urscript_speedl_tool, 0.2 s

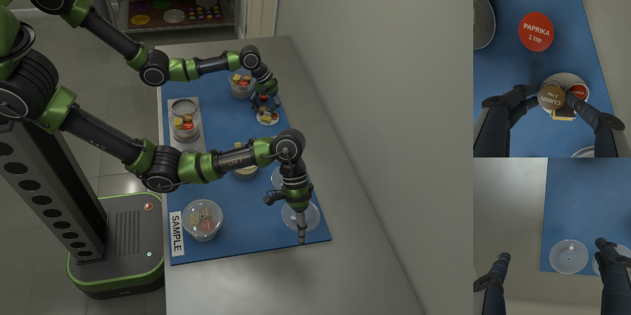R 163 837 462, 0 100 0, -36 0 93, 126, tips 0 -75 146, 12 74 147, -12 74 147. L 128 943 1008, 0 100 -1, 93 0 -36, 38, tips 0 28 145, 12 -27 146, -12 -27 147. Base. Camera 985, 1 78 63, 100 -2 0

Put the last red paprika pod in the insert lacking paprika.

speedl(in_tool([0.000, 0.000, 0.000, 0.00, 0.00, 0.00]), a=5) # right
rq_move(0) # right
set_thumb([0.000, 0.000, 0.000]) # right
set_index([0.000, 0.000, 0.000]) # right
set_middle([0.000, 0.000, 0.000]) # right
speedl(in_tool([0.000, 0.000, -0.070, 0.00, 0.00, 0.00]), a=5) # left
rq_move(175) # left
set_thumb([0.000, 0.000, 0.000]) # left
set_index([0.000, 0.000, 0.000]) # left
set_middle([0.000, -0.007, 0.000]) # left
set_base([0.000, 0.000, 0.00])
